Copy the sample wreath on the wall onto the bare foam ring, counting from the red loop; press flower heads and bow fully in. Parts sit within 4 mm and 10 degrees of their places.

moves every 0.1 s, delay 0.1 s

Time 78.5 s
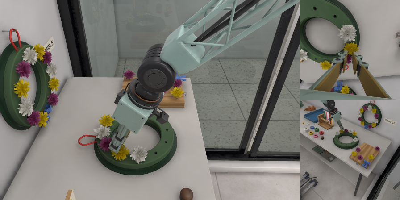C537 R475644384462591517459500409018e593492341

R501475515500500500540
R500473530500501500540
R500485545500501500540
R500495554500502500538
R501501559500502501500
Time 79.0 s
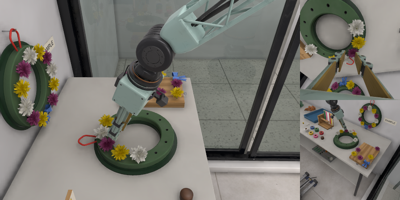C537 R475635400463591517457500410059e596492349

R501502560501502501500
R501500560
R501501559501502501500
R501502559501502501500
R501501559502502501500
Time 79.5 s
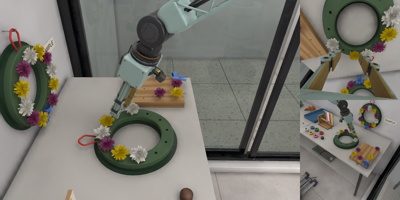C537 R475636431464591517455499411069e595500365

R501501559502502501500
R501502559502503501500
R501501560
R501501560502502502500
R501501560502502502500
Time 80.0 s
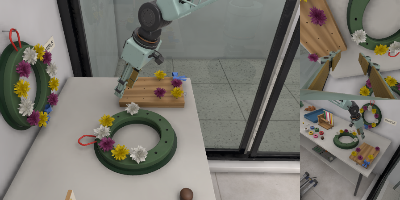C537 R475636458464591519453500412069e594512382

R501501559502502502500
R500502558502502501500
R501502559502503501500
R500505558
R501507557502502502500
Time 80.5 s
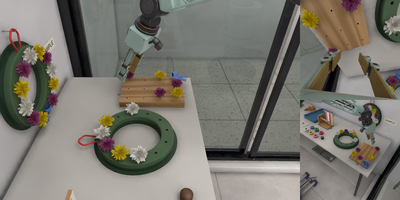C537 R476637491465591520449500414069e592530399

R500510546
R500510533
R498505516
hold
R499499500
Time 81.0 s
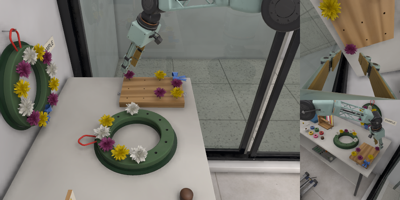C537 R476641506464591521449499414069e591543408

hold
R500502500
R499508499
R499515499
R499520500
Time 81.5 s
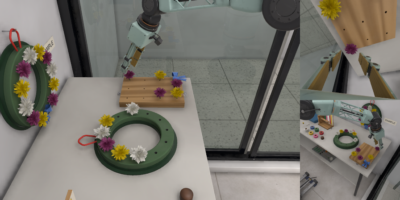C537 R476644506463590522449500414069e591543408

R499519500
R499516500
R500514499
R500508500
hold
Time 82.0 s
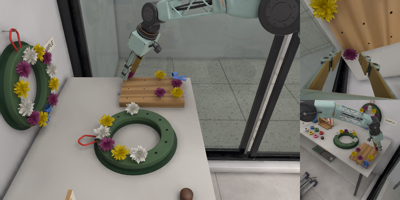C537 R475651506463590522449500414069e590545408

hold
R500500500500500500484
hold
hold
hold
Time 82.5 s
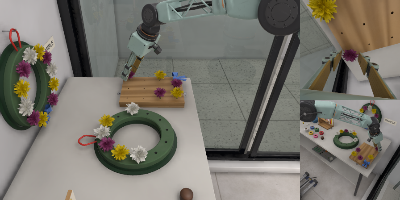C537 R475651506463590522449500414054e590545408

hold
hold
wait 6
R500500500500500500497
R500500500500500500490
R500500500500500500490
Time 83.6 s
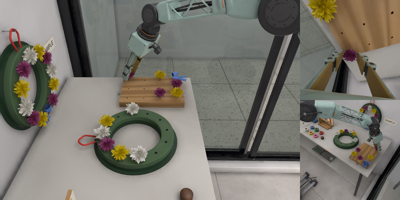C537 R475651506463590522449500414051e590545408

R500500500500500500504
hold
hold
R500500500500500500497
hold
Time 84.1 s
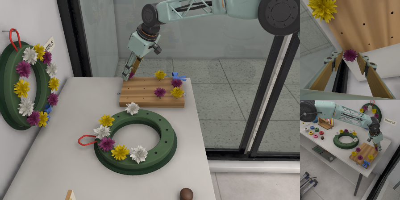C537 R475651506463590522449500414055e590545408

hold
hold
R500489500
R500477500
R500463498
R500459495
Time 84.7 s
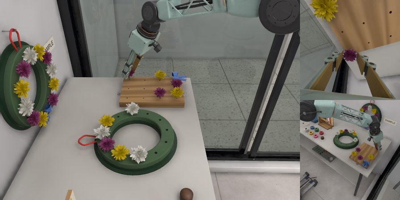C537 R475645506463590523448500414053e591542407

R499463488500499500500
R498471480499496500500
R497484476499491500500
R497492473500485499500
R497497466500482499500
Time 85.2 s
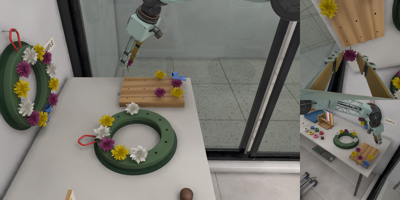C537 R475630496461590518459501409053e593532402

R496499457499481500500
R496500453499480500500
R496500453499480500500
R495500452498480499500
R496499452498480499500
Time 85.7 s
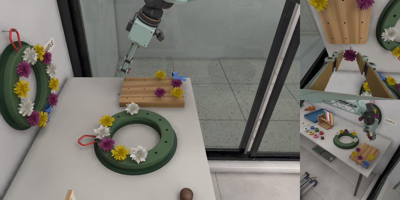C537 R473630475457590506488502401053e595521395

R495501452498480499500
R496500452499480500500
R495500452498480500500
R496500453498480499500
R496502460498481499500
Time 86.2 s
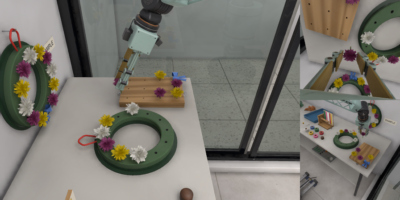C537 R470630449458590490526501404053e594516388

R497503467499483499500
R498510476498488499500
R498516480498493500500
R499522488
R500522494
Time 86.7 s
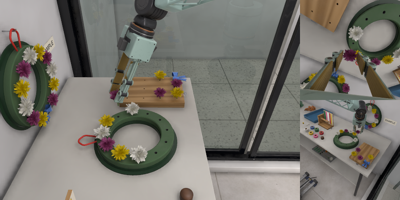C537 R469635436461590482543501410053e591518386

R500516499
hold
hold
hold
hold
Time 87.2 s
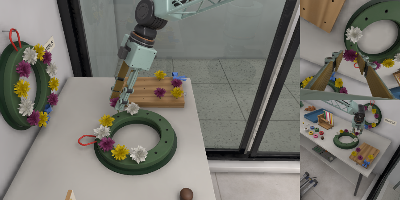C537 R469640436461590481543500410053e590519386

R499506498
R498512496
R498515497
R500513499
R501512501
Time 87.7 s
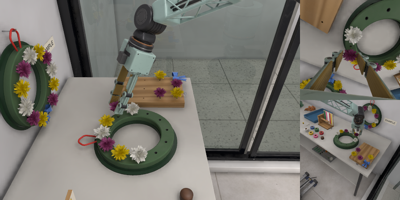C537 R469645435461590481543500410054e589521386

R502513501
R501509501
hold
hold
R500500501500500499515
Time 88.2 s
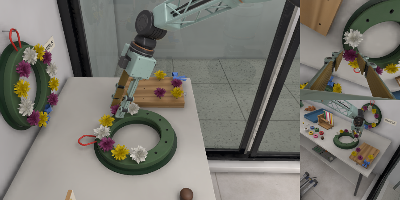C537 R469648435461590481543500410054e588522387

hold
R500500500
hold
hold
hold
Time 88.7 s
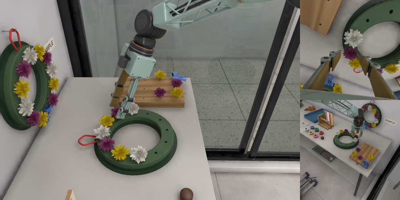C537 R469648435461590481543500410069e588523387

R500499500
R499491500
R498483499
R496480498
R494484498
R495491499
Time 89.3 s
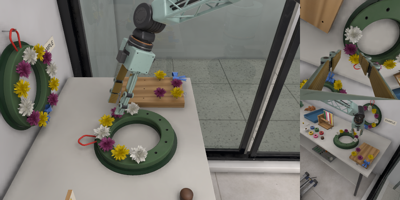C537 R467641434461590481543500410069e589521386

hold
hold
R500500500500500501460
R500500500500500501460
R500500500500500500460
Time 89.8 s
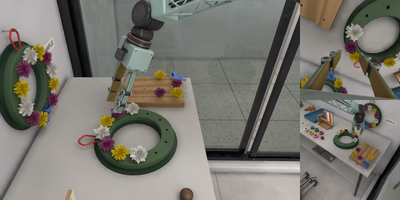C537 R467641434461590481543500410049e589521386

R500500500500500500462
hold
hold
R500501500
R500506500
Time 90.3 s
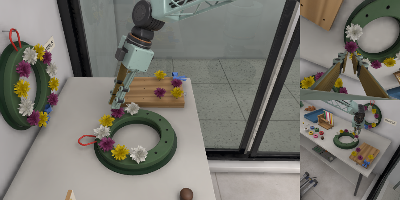C537 R467641434461590481543500410018e589520386

R500511500
R500513500
R500511500
R500509500
R499512500
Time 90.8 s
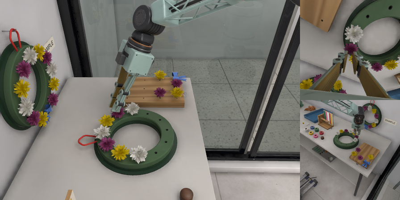C537 R467644434461590481543500410018e588522386

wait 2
R499499500
R500486501500501499540
R503475506500502500540
R508473512501504500540
R515485522500509500540
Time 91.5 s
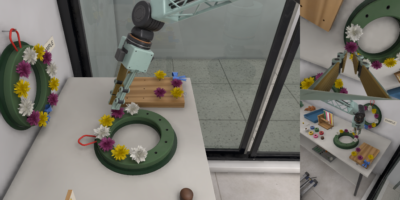C537 R468638436461590482542500409036e591518386

R520496529500514500500
R525500538500517500500
R528500541500518499500
R529501544500519499500
R529502543500520499500
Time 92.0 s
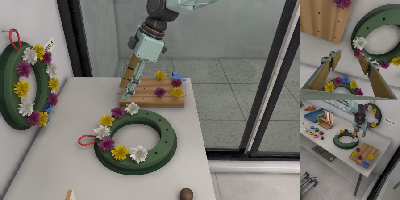C537 R481636455457590494513499401068e600513390

R529501544501520499500
R530501544501520499500
R529501544501520499500
R530501544501519498500
R529502544501519498500
